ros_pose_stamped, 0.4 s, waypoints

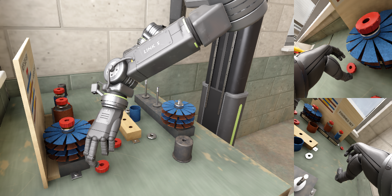R 351 -143 152, 18 0 -98, 98 -3 18, 26, tips 13 13 90, 13 66 91, 5 37 62, -8 34 55, -18 33 50. L 579 229 53, 0 0 -100, -72 -69 0, 51, tips 13 -5 105, 20 -69 105, 5 -69 105, -8 -34 55, -18 -33 49. Base. Camera 658 595 358, -44 -81 -39, -88 46 4
right_pose: {position: {x: 0.3509, y: -0.1428, z: 0.1519}, orientation: {x: 0.714, y: 0.695, z: 0.063, w: 0.064}}
right_gripper: {position: 0.0259}
right_thumb: {thumb_x: 0.0132, thumb_y: 0.0128, thumb_z: 0.0901}
right_index: {index_x: 0.0134, index_y: 0.0661, index_z: 0.0913}
right_middle: {middle_x: 0.0053, middle_y: 0.0365, middle_z: 0.0620}
right_ring: {ring_x: -0.0084, ring_y: 0.0336, ring_z: 0.0551}
right_little: {little_x: -0.0181, little_y: 0.0330, little_z: 0.0500}
left_pose: {position: {x: 0.5795, y: 0.2286, z: 0.0528}, orientation: {x: 0.919, y: -0.394, z: 0.000, w: 0.001}}
left_gripper: {position: 0.0512}
left_thumb: {thumb_x: 0.0128, thumb_y: -0.0051, thumb_z: 0.1046}
left_index: {index_x: 0.0198, index_y: -0.0688, index_z: 0.1050}
left_middle: {middle_x: 0.0053, middle_y: -0.0690, middle_z: 0.1051}
left_ring: {ring_x: -0.0079, ring_y: -0.0339, ring_z: 0.0549}
left_little: {little_x: -0.0182, little_y: -0.0330, little_z: 0.0495}
base: {forward: 0.0000, left: 0.0000, turn_left: 0.000}

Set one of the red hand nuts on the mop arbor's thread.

right_pose: {position: {x: 0.3508, y: -0.1429, z: 0.1519}, orientation: {x: 0.714, y: 0.695, z: 0.063, w: 0.064}}
right_gripper: {position: 0.0260}
right_index: {index_x: 0.0134, index_y: 0.0661, index_z: 0.0912}
right_middle: {middle_x: 0.0053, middle_y: 0.0366, middle_z: 0.0621}
right_ring: {ring_x: -0.0085, ring_y: 0.0337, ring_z: 0.0552}
right_little: {little_x: -0.0176, little_y: 0.0332, little_z: 0.0495}
left_pose: {position: {x: 0.5798, y: 0.2286, z: 0.0184}, orientation: {x: 0.919, y: -0.394, z: 0.000, w: 0.001}}
left_gripper: {position: 0.0462}
left_thumb: {thumb_x: 0.0129, thumb_y: -0.0100, thumb_z: 0.1046}
left_index: {index_x: 0.0198, index_y: -0.0682, index_z: 0.1050}
left_middle: {middle_x: 0.0053, middle_y: -0.0683, middle_z: 0.1051}
left_ring: {ring_x: -0.0079, ring_y: -0.0339, ring_z: 0.0557}
left_little: {little_x: -0.0179, little_y: -0.0333, little_z: 0.0489}
